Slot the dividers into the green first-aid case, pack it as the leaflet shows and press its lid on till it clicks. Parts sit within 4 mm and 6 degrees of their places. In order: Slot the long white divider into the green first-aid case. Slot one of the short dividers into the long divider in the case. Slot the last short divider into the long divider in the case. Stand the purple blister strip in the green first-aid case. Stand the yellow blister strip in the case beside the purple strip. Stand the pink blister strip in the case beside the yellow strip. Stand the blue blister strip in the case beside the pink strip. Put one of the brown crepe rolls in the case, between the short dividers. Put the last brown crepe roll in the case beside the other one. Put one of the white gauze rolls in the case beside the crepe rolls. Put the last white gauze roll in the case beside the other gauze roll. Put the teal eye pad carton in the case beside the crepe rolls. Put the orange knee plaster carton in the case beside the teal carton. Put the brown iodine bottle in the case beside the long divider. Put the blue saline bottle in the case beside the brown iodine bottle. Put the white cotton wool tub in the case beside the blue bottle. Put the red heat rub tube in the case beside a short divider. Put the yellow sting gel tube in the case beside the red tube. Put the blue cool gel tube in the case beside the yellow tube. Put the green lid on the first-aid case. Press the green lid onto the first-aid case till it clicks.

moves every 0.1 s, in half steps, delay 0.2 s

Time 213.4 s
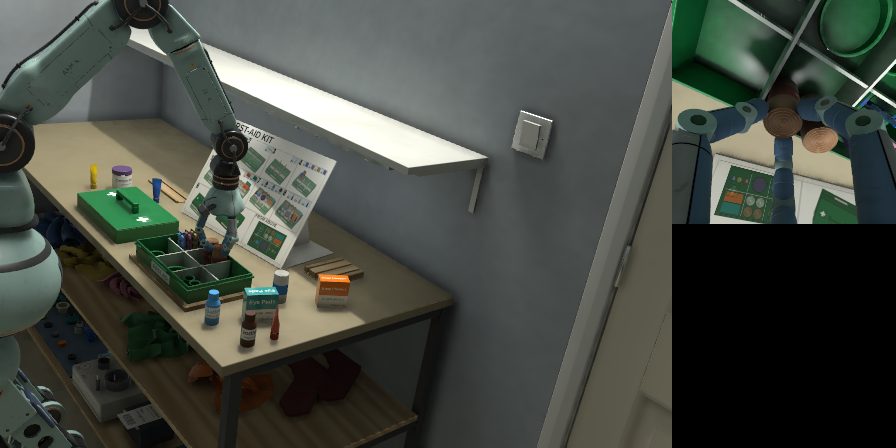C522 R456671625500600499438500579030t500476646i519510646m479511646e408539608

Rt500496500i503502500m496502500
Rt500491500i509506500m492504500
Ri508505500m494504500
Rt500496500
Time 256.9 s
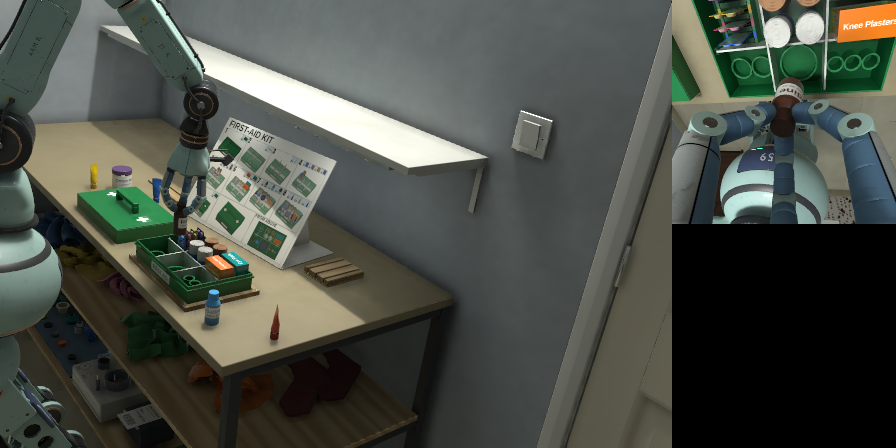C522 R431645618487599506507507400016t500484646i514508647m486508646e382521596

R462552549502478504500
R482554527
R495546508502498500500
R500528500
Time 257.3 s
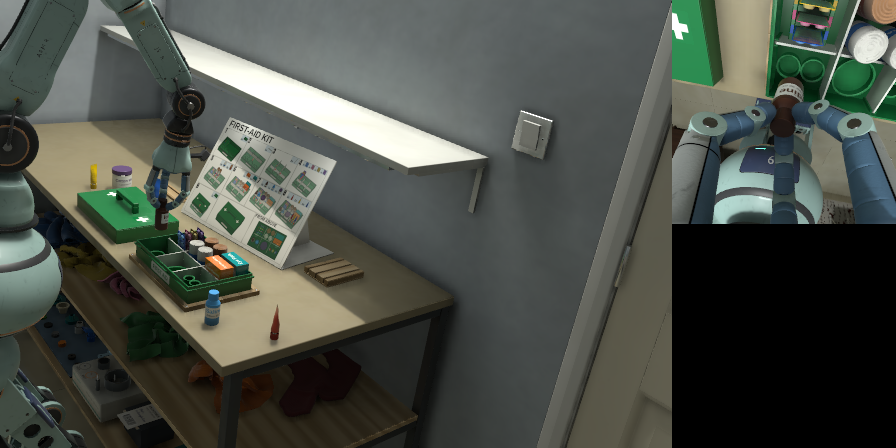C522 R419654634483599502531507405016t500484646i514508647m486508646e386524605

Rt500507497i491493495m508495496
Rt500506498i492494496m506496497
hold
R500500500t500506497
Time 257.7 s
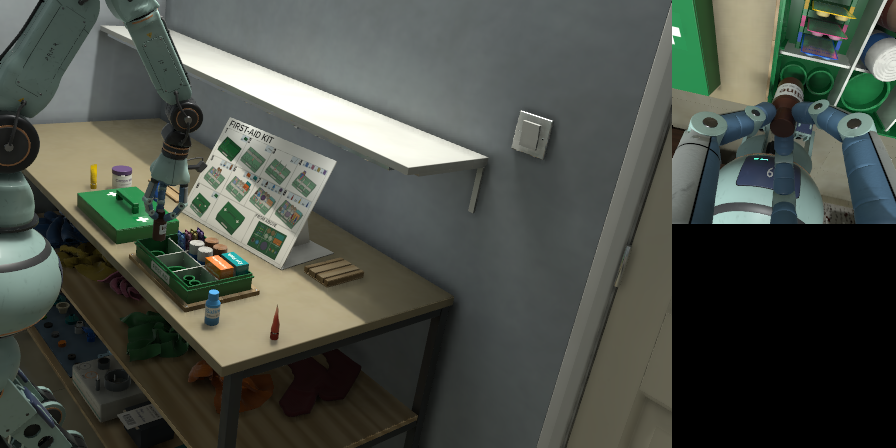C522 R419659635484599502531507405016t500484646i514508647m486508646e388526607

R496502498502500498500
R493508493504500496500
R494522496
R498536498
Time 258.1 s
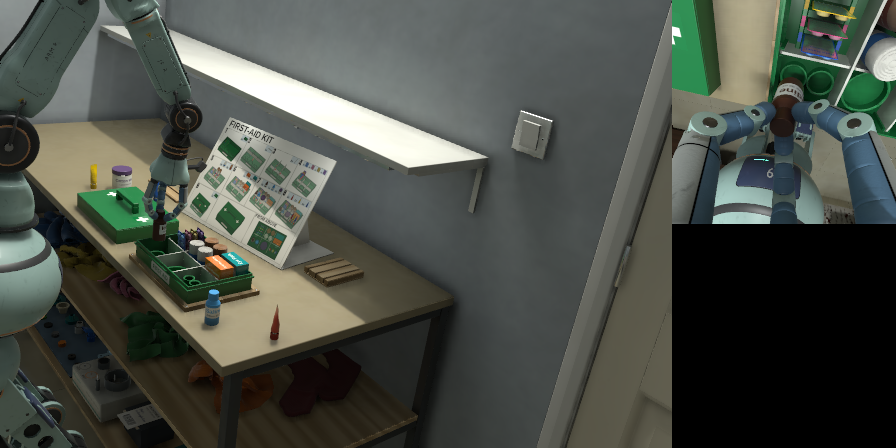C522 R418660634485599504531508405017t500483646i514508647m486508646e388526606

R500544500
R500542500
R500536500
R500526500
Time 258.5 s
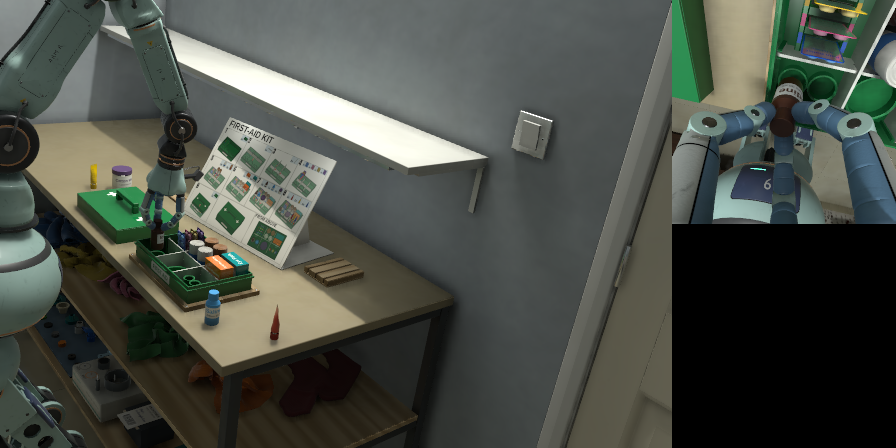C522 R418668634485599504531509405017t500483646i514508647m486508646e394530610

hold
R500504500
hold
hold
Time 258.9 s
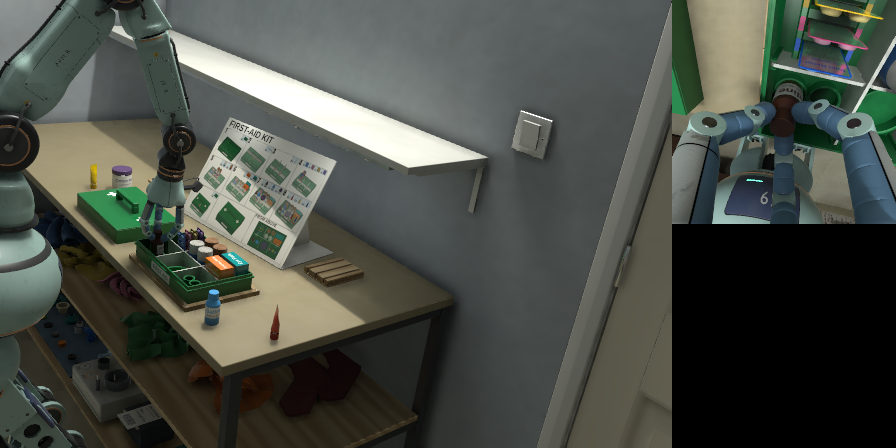C522 R418672634485599504531509405017t500483646i514508647m486508646e396532612

Rt500505498i494496497m505497498
Rt500502499i498498499m502499499
Rt500499500i501501500m499501500
Rt500497500i503502500m497502500
Rt500495500i504502500m496502500
Rt500492500i508504500m493504500
Rt500494500i506503500
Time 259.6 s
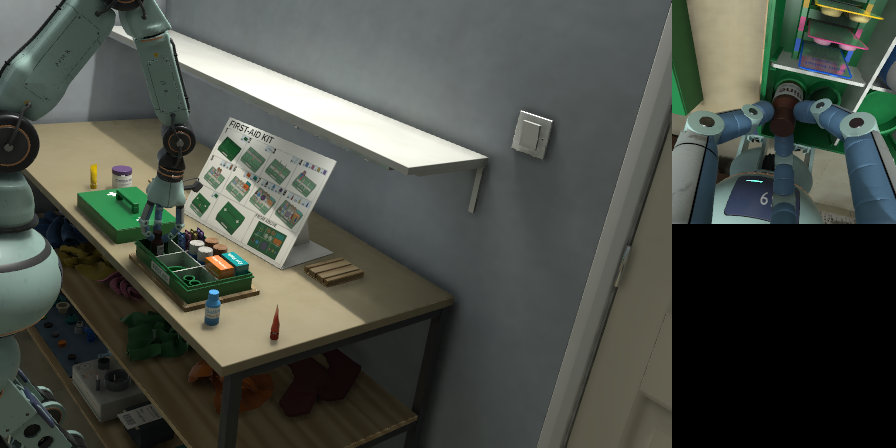C522 R418672634485599504531509405023t500480647i517510647m484510646e396532612

hold
hold
hold
R500496500
R500472498
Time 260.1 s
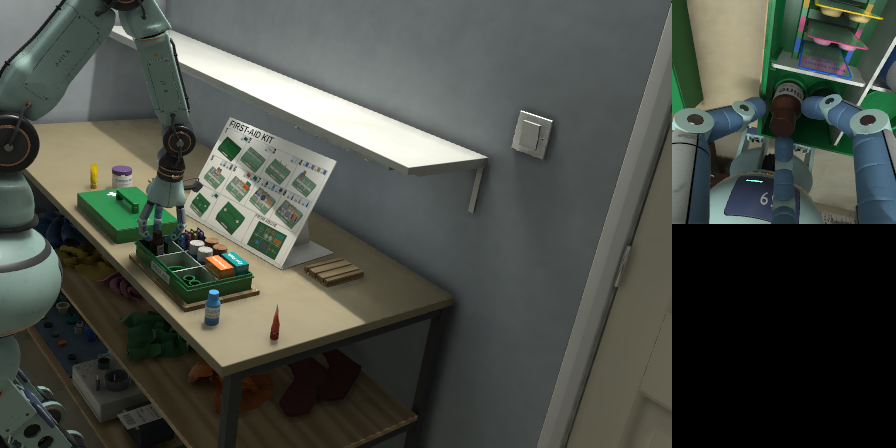C522 R418672634485599504531509405036t500474647i523513647m478513646e396532612

R504446494500502500500
R520434472500514500500
R539438443500528500500
R555456416500538500500
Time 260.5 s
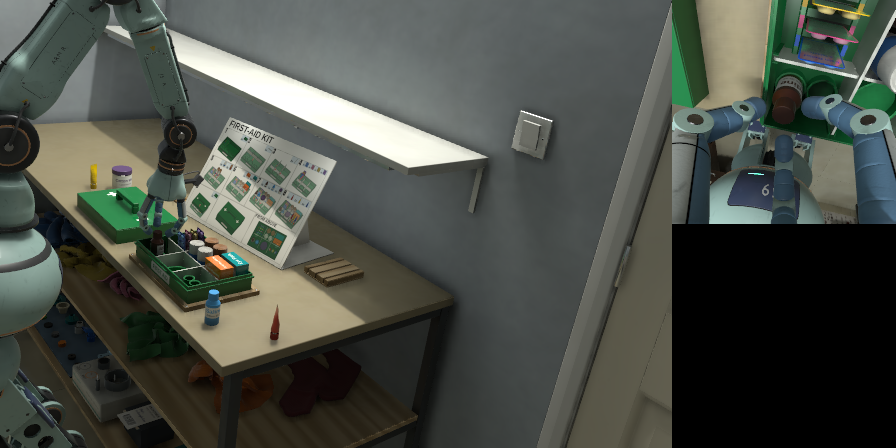C522 R418666633485599505530509405036t500474647i523513647m478513646e392528609

R564480403500544500500
R571494397500548502500
R573500394500552502500
R573502390500552502500
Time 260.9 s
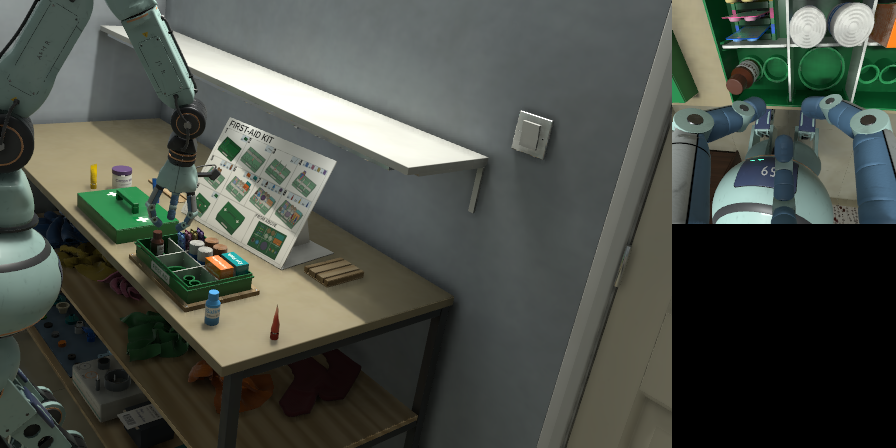C522 R431656614487599510500510401036t500474647i523513647m478513646e391524596

R573504390500552502500
R571504395500550502500
R571506397500548502500
R564514407500544504500
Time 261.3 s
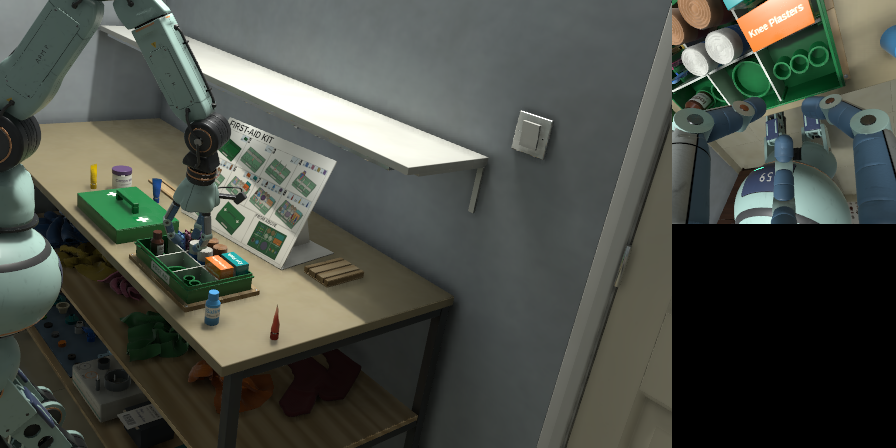C522 R445656594490598515467511406036t500474647i523513647m478513646e398527588

R555522416502538504500
R537530445500524502500
R518534473498512500500
R504522494
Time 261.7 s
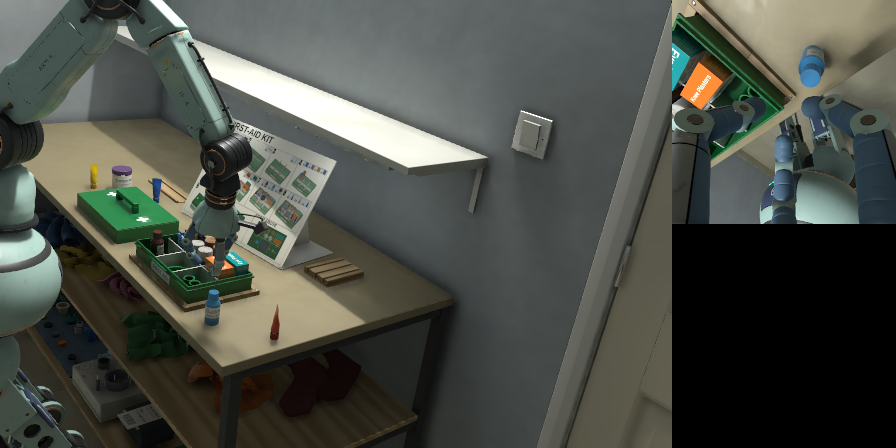C522 R459659573492598520438511423036t500474647i523513647m478513646e408533577

R500508500500502498500
hold
R500500500500500500500
hold
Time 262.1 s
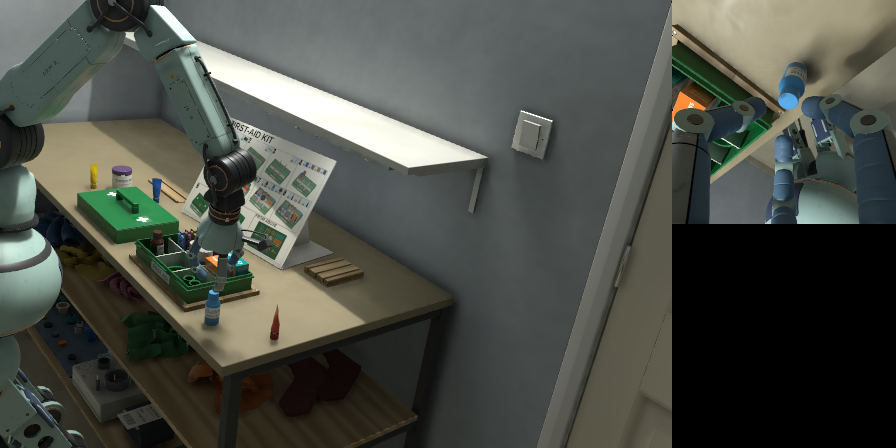C522 R461663570493598520433511426036t500474647i523513647m478513646e412537575

R500504500
R500520500
R502538502
R502544502
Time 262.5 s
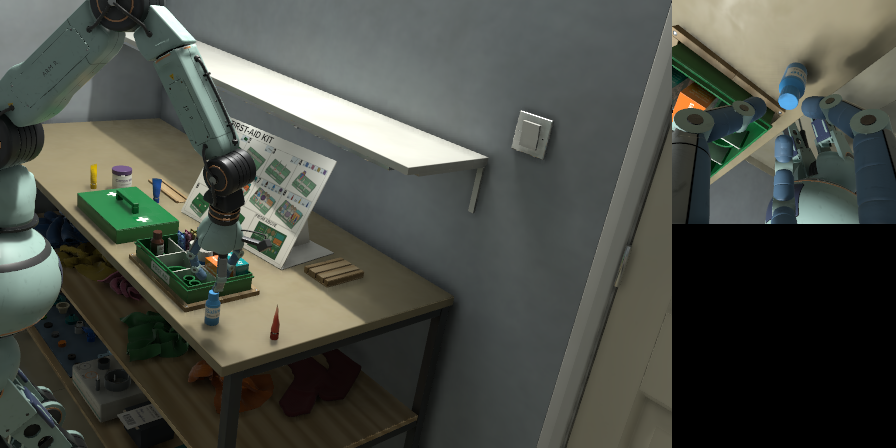C522 R461664570493598520433511426036t500474647i523513647m478513646e412537575

R500538500
R498522500
R498508500498500500500
R500500500
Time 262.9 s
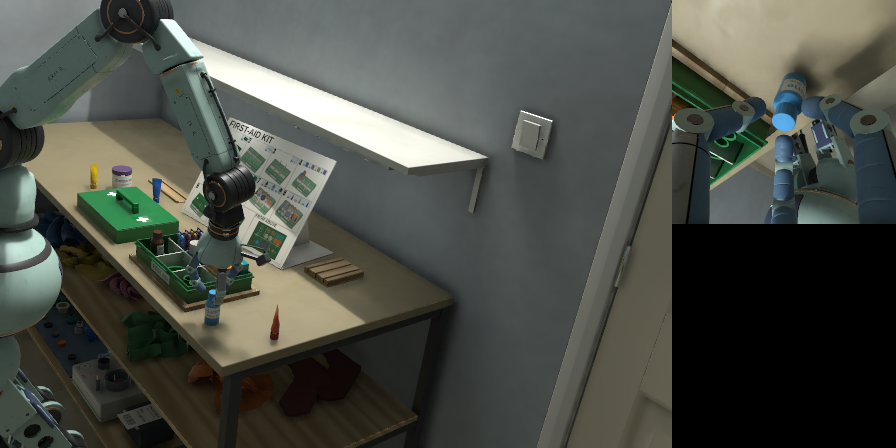C522 R461673570493598520433510426036t500474647i523513647m478513646e417542574

hold
Rt500505500i495497500m504498500
hold
Rt500505500i495497500m504498500
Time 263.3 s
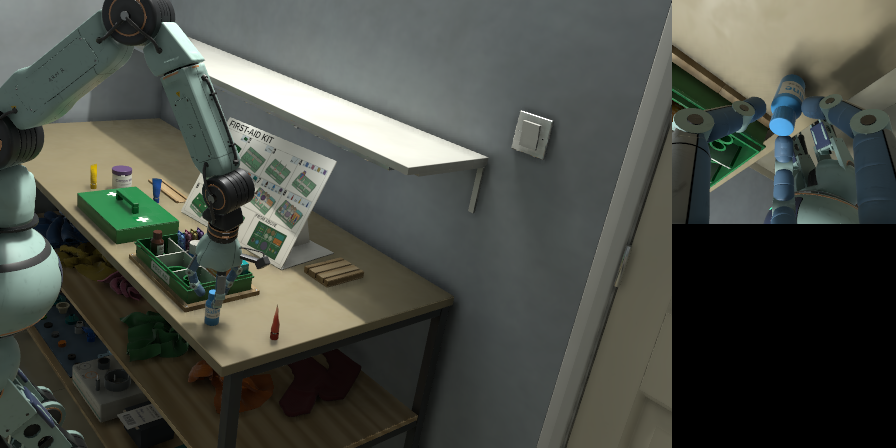C522 R461673570493598519433510426036t500474647i523513647m478513646e417542574

Rt500505500i495497500m504498500
Rt500505500i495497500m504498500
Rt500505500i495497500m504498500
Rt500503500i499500499m504497500
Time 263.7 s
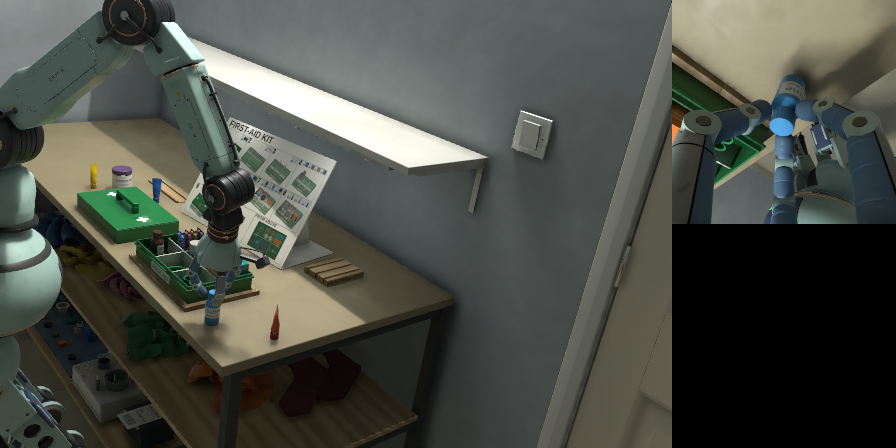C522 R461673570493598519433510426023t500481647i516509647m483510646e417542574

Rt500500499m504497500
Rt500504498i494496497m503498498
Rt500507497i489493496m507496496
Rt500508497i490494496
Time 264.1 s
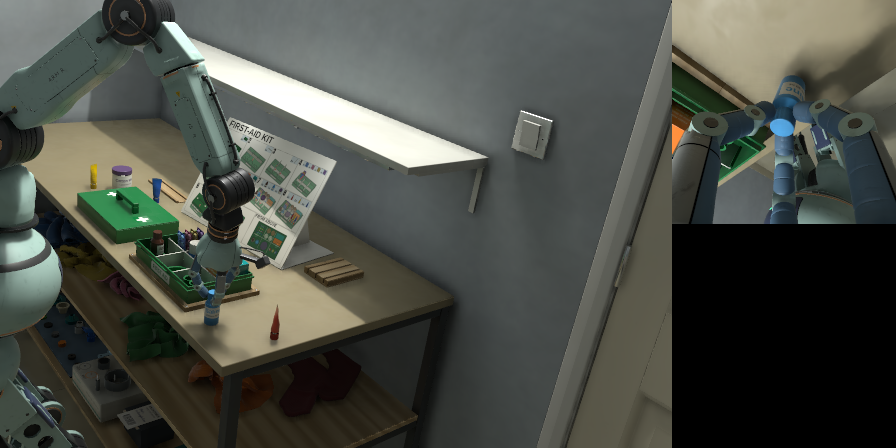C522 R461673570493598519433510426019t500483647i515509647m485509647e417542574

hold
hold
R500474500i492494496
R500446502
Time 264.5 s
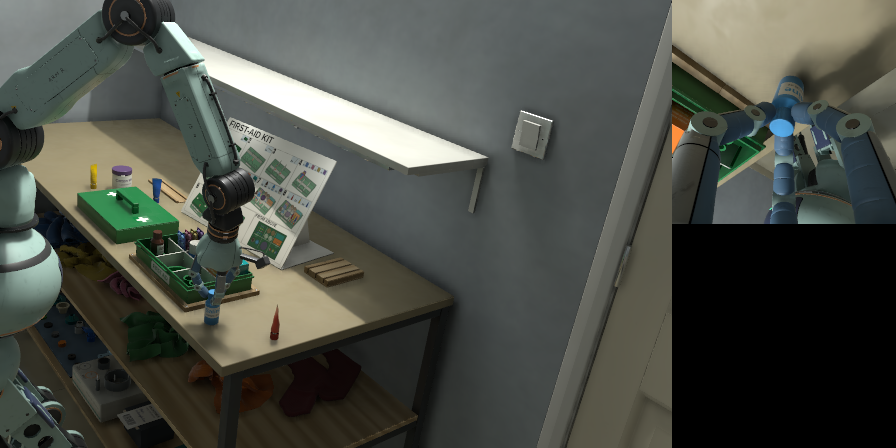C522 R461673570493598519433510426017t500483647i513508647m486508646e417542574

R498426506500498500500
R491414513500494500500
R477414534500484500500i491493495m508495496
R463426559498474500500t500508496i490493494m509495495
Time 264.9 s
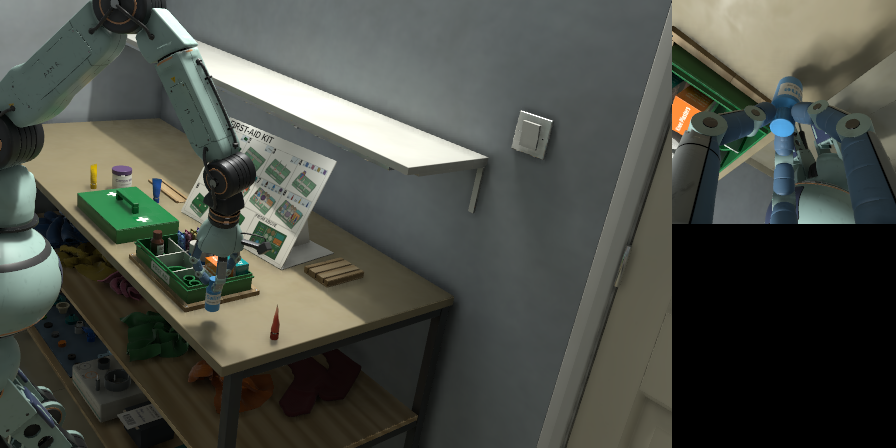C522 R461660571493598519434510426017t500484647i514508647m486508646e408534577

R449452580498464500500t500509496i489492494m510494495
R440474595498458500500
R435488603498454500500
R433496603500454500500
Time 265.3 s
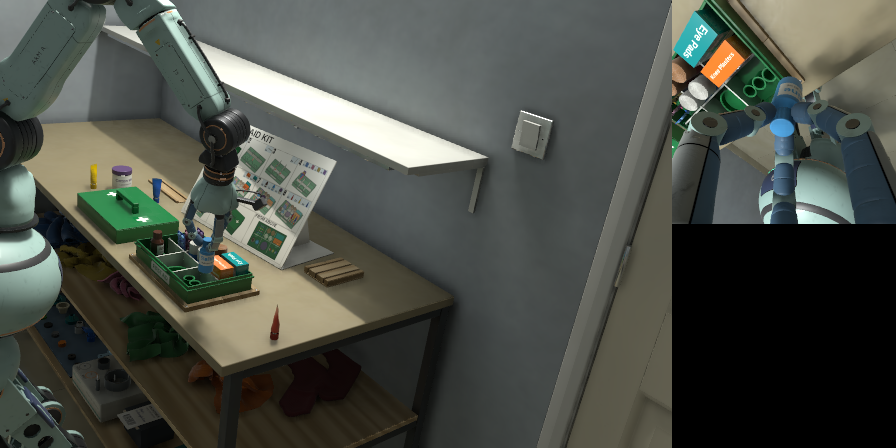C522 R453647582491598516448509415016t500484646i514508647m486508646e397526583

R433500603500454502500
R435502603502454502500
R438510599502456502500
R445520588502462504500
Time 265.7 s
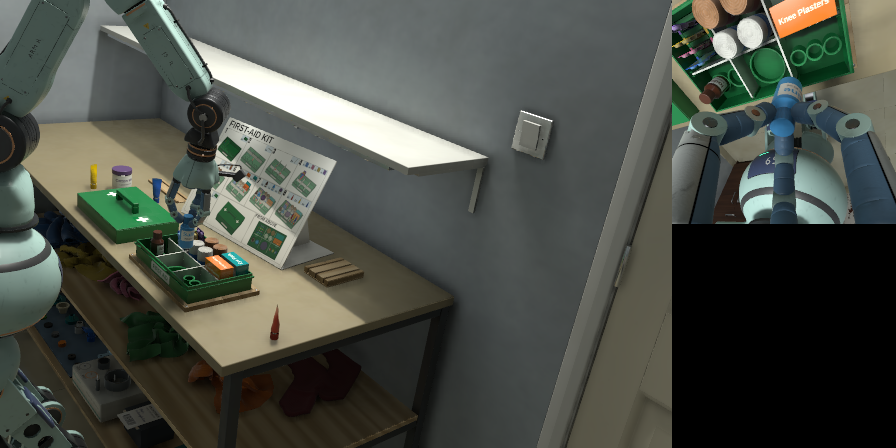C522 R439646604487599510480508402016t500484646i514508647m486508646e387522592

R456536569502470504500
R470550550502478502500
R484552527
R495544508502496500500
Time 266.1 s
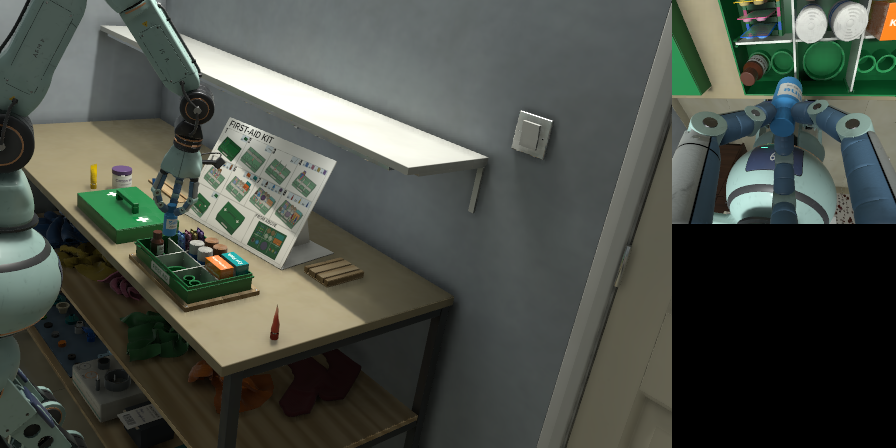C522 R426652624482598506511508401016t500484646i514508647m486508646e387524601

R500526500
Rt500506498i493493496m506496497
R500500500
Rt500507497
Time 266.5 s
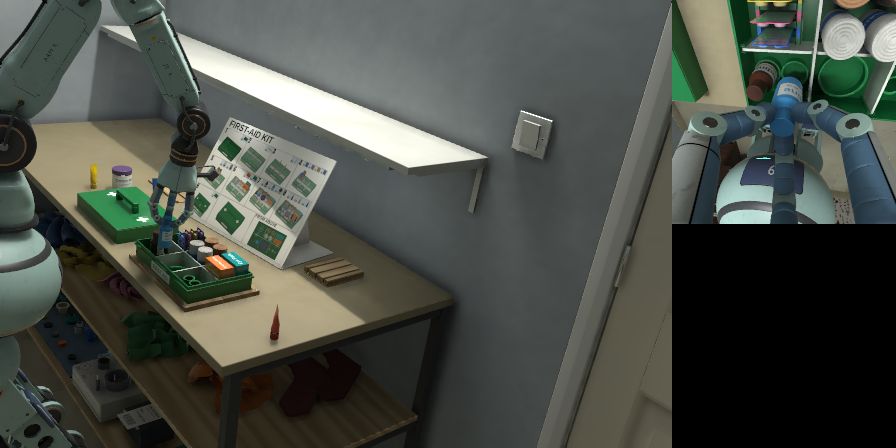C522 R425659626482598506514508401016t500484646i514508647m486508646e391526603

Ri492494496
R498502498500500496500
R494506498501500492500
R494520498499500492500
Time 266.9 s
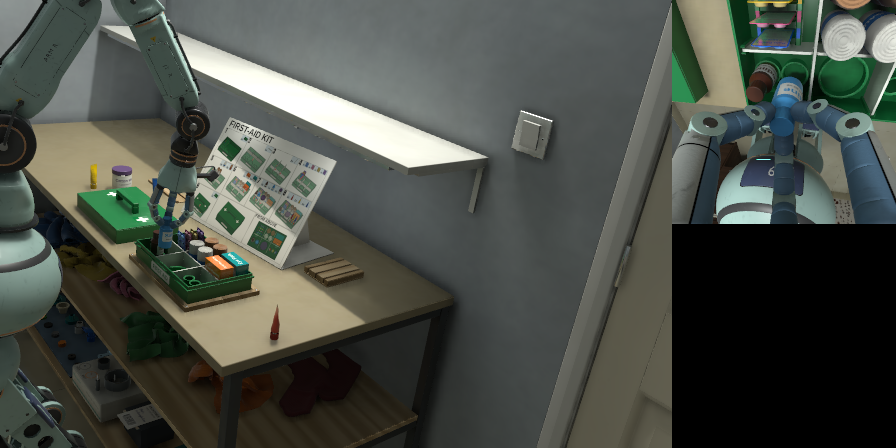C522 R425659626482598506514508401017t500483647i514507647m486508646e391526603

R498536500
R500544500
R500542500
R498534500
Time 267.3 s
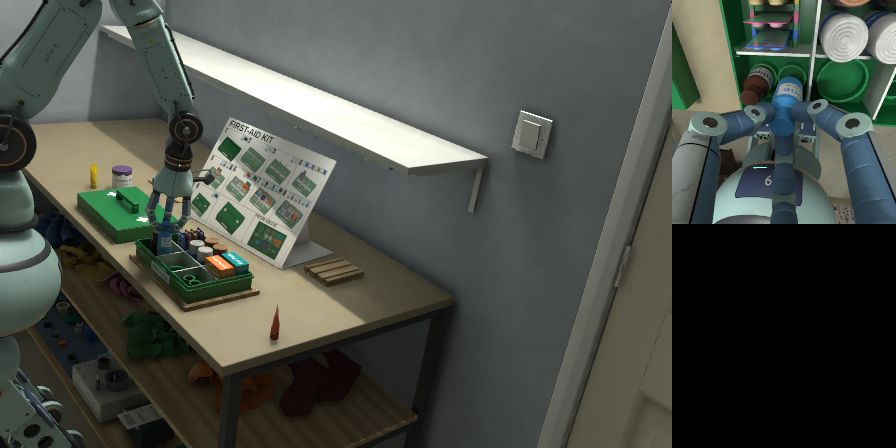C522 R424664626487599505514507401017t500483647i514507647m486508646e392527604

R498526500
hold
R500504498
hold
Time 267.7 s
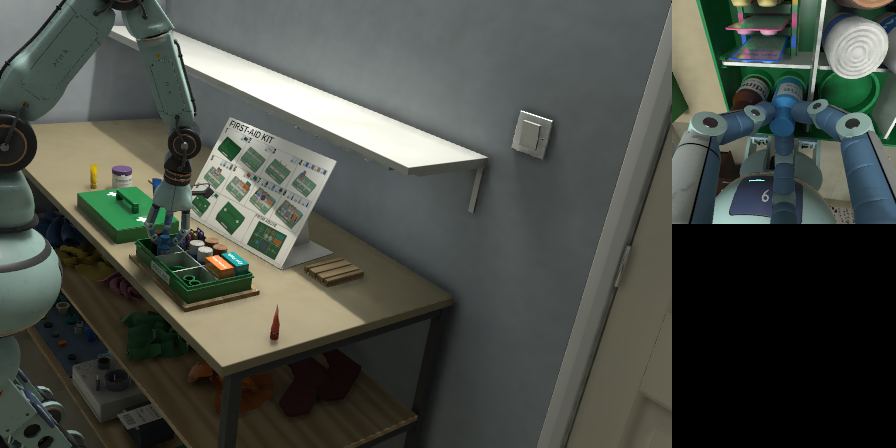C522 R424672626487599505514507401017t500483647i514507647m486508646e399532608

R500500500
Rt500505498i494496497m504497498
Rt500502499i498498499m501499499
Rt500499500i501500500m499501500
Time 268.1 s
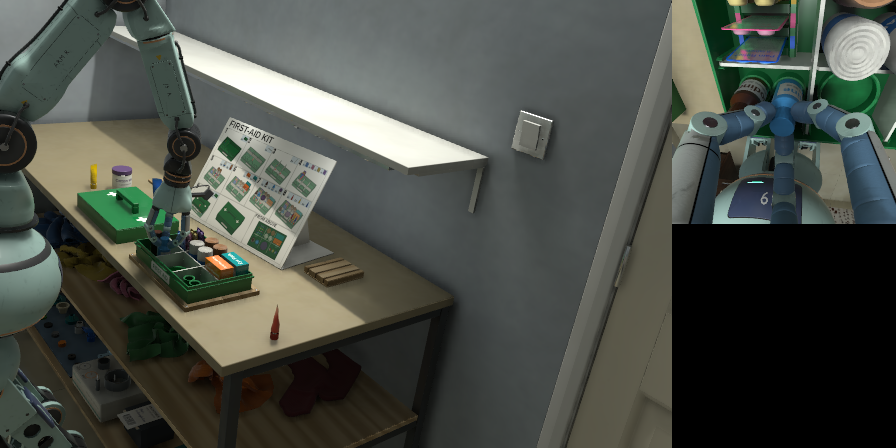C522 R424672626487599505514507401017t500483647i514507647m486508646e399532608

Rt500497500i503501500m497502500
Rt500496500i504502500m497502500
hold
Ri503502500
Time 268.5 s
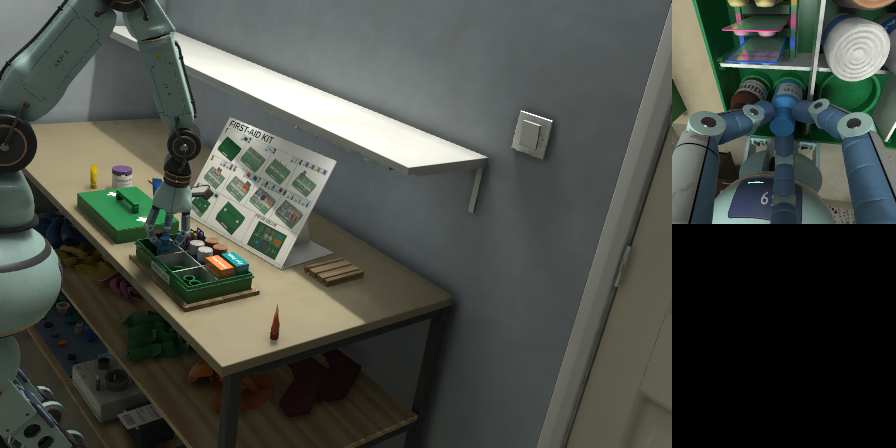C522 R424672626487599505514507401021t500481647i516509647m484510646e399532608

hold
R500496500i500501499
R500470502m499500500
R495444508502498500500
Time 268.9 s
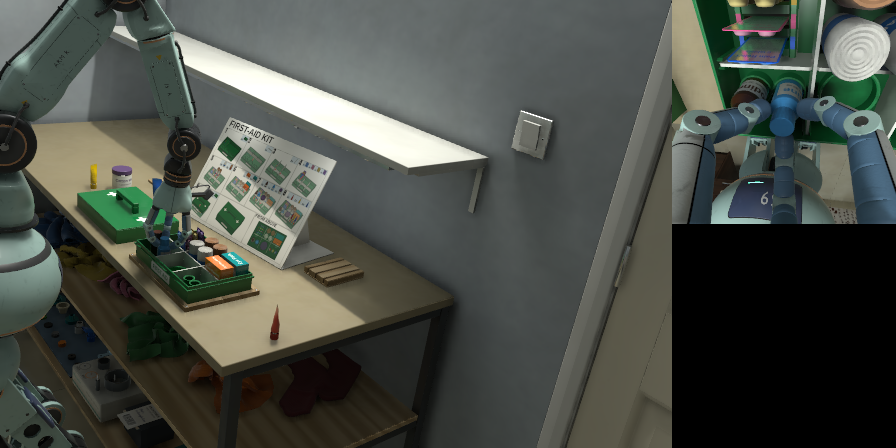C522 R424672626487599505514507401027t500478647i519511647m482511646e398532607

R481434537502488498500
R466440568502476498500
R454460595502466496500
R447480612502460494500
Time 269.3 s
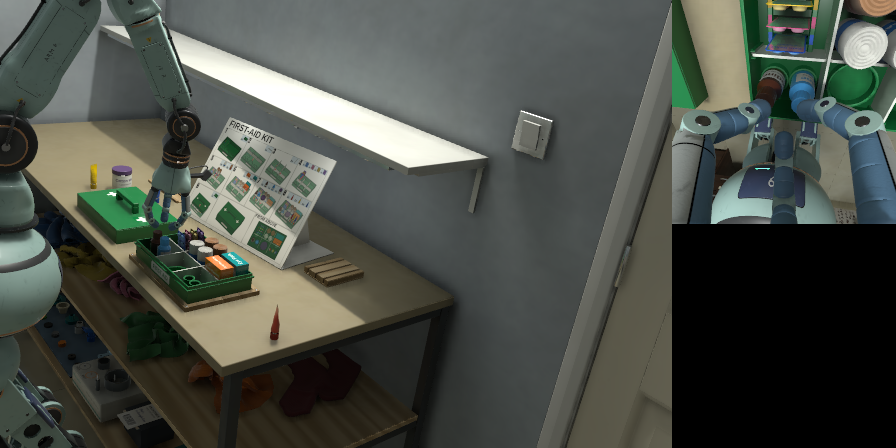C522 R420659634487599505523508403027t500478647i518511646m481511646e387525605

R442494618504460494500
R440500620504458496500
R440500622504456496500
R438500621504458496500
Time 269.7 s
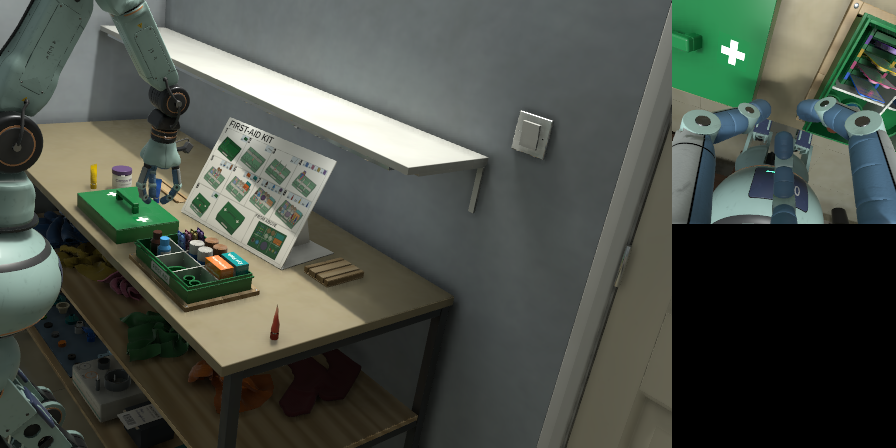C522 R408656659491600503552508415027t500478647i518511646m481511646e381526614

R438502621504458496500
R438502623504456496500
R440502624502456496500
R440502622502458496500
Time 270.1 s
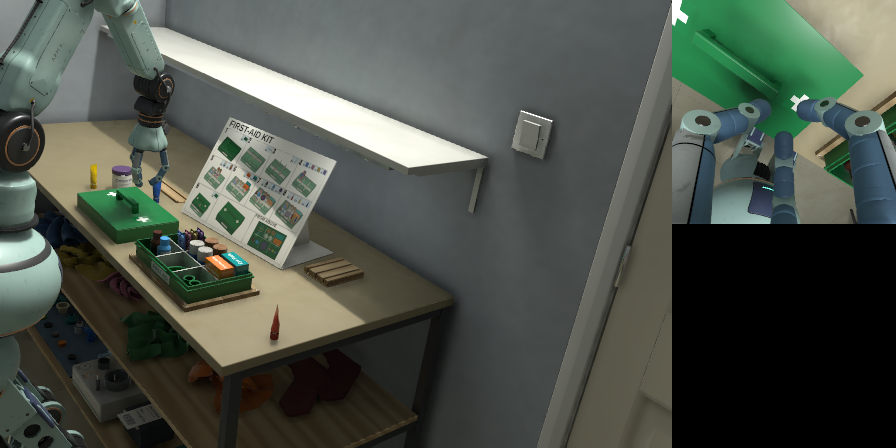C522 R394656685493600502577507436027t500478647i518511646m481511646e377531628

R438502623502458496500
R440502622502456496500
R440502620502456496500
R442504616502460496500
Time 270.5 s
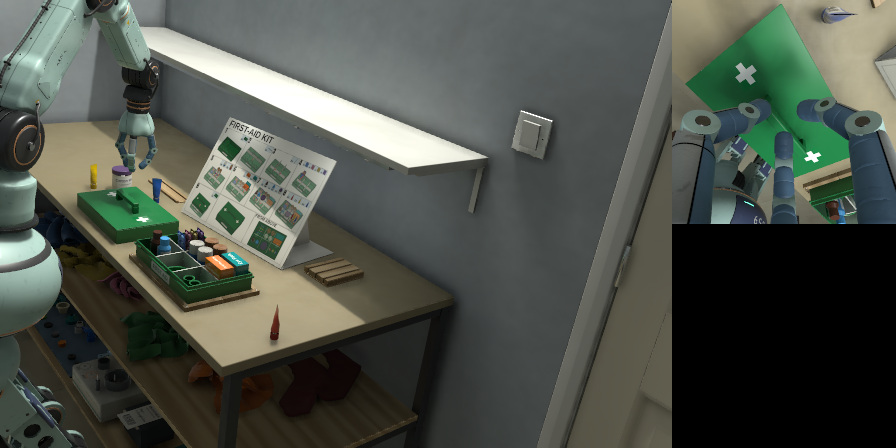C522 R381656711496600501593504464027t500478647i518511646m481511646e371541643

R447512604502464496500
R455520591500468496500
R469530560500478498500
R486536529502490500500
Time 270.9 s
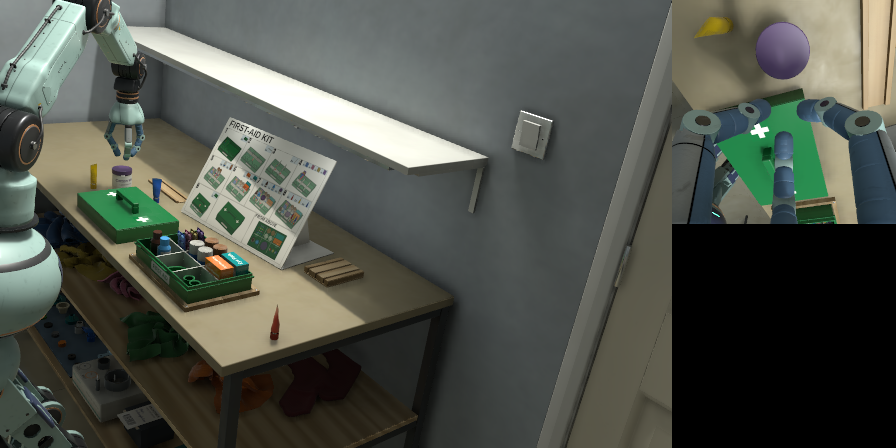C522 R369658734500600500600500492027t500478647i518511646m481511646e364556658

R497524510
hold
hold
hold
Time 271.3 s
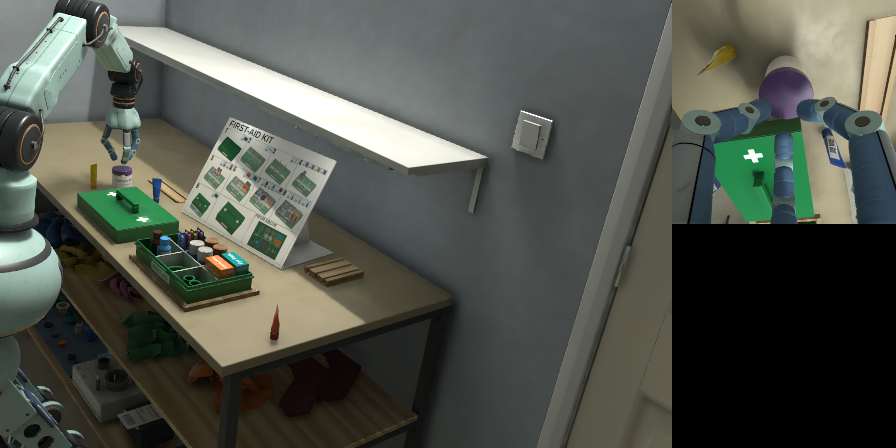C522 R367663738500600500600500496027t500478647i518511646m481511646e363561661

R498502506500498500500t500488499i511506500m490506500
R497504512t500478499i519511500m481511500
R497508510t500481500
R500512504t500489500i511506500
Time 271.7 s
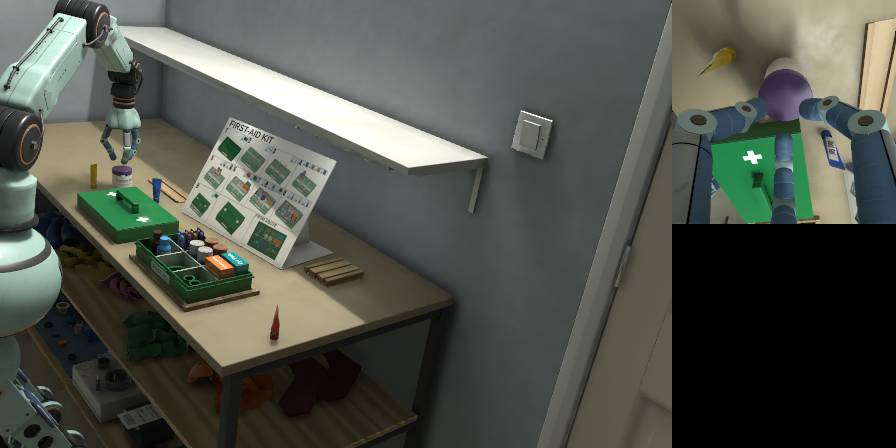C522 R367663739500600500600501497038t500472647i523513646m477513646e363561661

R500520500
R500530498
R500538500
R500538500
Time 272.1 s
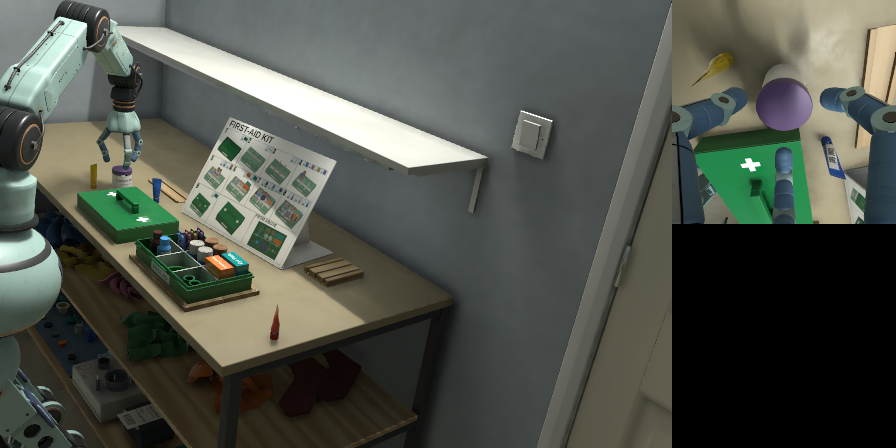C522 R367668740500600500600501497070t500457646i537521646m463521646e363565663

R500524500
hold
hold
hold
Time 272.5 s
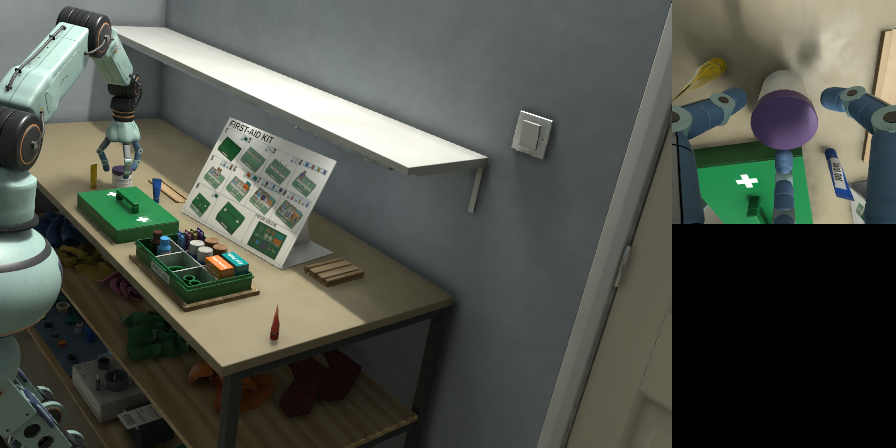C522 R367673740500600500600500497071t500456646i537521646m462522646e363568664

Rt500505500i496498500m504498500
hold
Rt500505500i496498500m504498500
Rt500505500i496498500m504498500
Rt500505500i496498500m504498500
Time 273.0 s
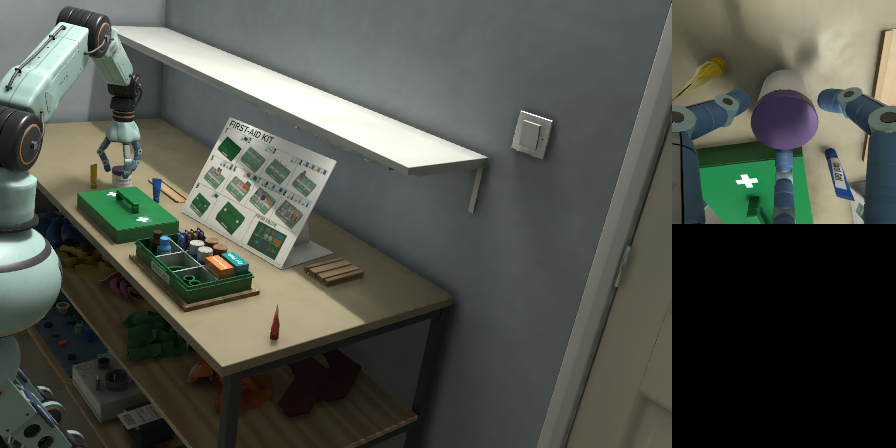C522 R367673740500600500600500497063t500461647i534520647m466520646e363567664

Rt500505500i496497500m504498500
Rt500505500i496497500m504497500
Rt500499500i500499500m504497500
Rt500503499i496498499m504498499
Rt500507498i492495498m507496498
